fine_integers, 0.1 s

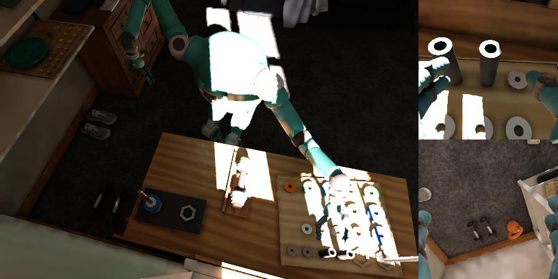R 225 -435 190, 0 -1 -100, 0 100 -1, 126, tips 0 -75 146, 12 74 147, -12 74 147. L 431 766 130, 74 39 -55, 48 -88 1, 86, tips 0 52 145, 12 -51 147, -12 -52 146. Base. Camera 775 450 1181, -37 -30 -88, -56 83 -4
22494,-43488,18991,-10,-31369,161,12610,0,-7492,14557,1151,7366,14673,-1152,7366,14673,43084,76572,12982,-25064,-6449,-13487,8573,0,5170,14547,1152,-5062,14679,-1151,-5163,14650,0,0,0

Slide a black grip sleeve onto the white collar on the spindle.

22493,-43484,18991,-10,-31369,161,12610,0,-7487,14560,1152,7360,14675,-1151,7360,14675,43469,76681,12882,-25062,-6443,-13484,6759,0,4070,14547,1152,-3862,14679,-1152,-3963,14650,-4,-1,0
